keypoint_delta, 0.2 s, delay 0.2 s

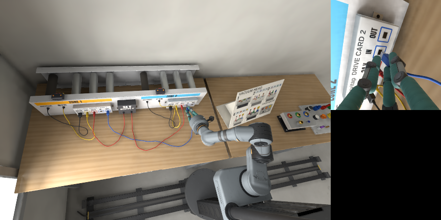R 319 928 492, -14 55 82, 90 42 -12, 19. Base. Camera 1004, 15 88 45, 99 -16 0

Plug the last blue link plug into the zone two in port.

R501499509513508496479492501 B500500500
